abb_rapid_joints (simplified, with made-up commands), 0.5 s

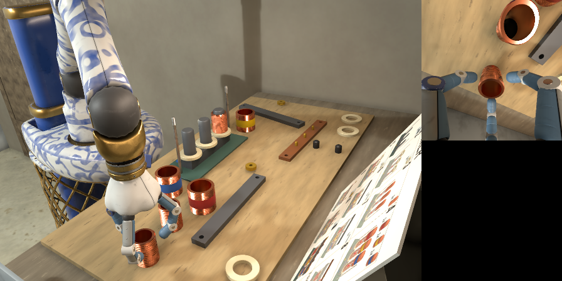R joints 17 38 -4 90 3 52 -32, 542 -175 56, 0 0 -100, 98 18 0, 57, tips 0 -36 138, 32 18 138, -32 18 138. Torso joints 531. Base. Camera 993 -407 498, -65 60 -46, 71 70 -9
MoveAbsJ [17.2,37.6,-3.9,90.1,3.0,52.3,-32.4], v10, fine, tool0;
g_MoveTo 56.9;
Set_thumb [0.0,-36.3,138.4];
Set_index [31.7,18.0,138.0];
Set_middle [-31.7,18.2,138.0];
Set_torso [531.1];
Set_base [0.0,0.0,0.0];

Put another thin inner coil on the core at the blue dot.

MoveAbsJ [17.2,37.8,-3.9,90.6,3.0,51.5,-32.4], v10, fine, tool0;
g_MoveTo 37.8;
Set_thumb [0.0,-24.3,132.4];
Set_index [21.7,13.0,132.0];
Set_middle [-21.7,13.2,132.0];
Set_base [0.2,-0.1,0.0];
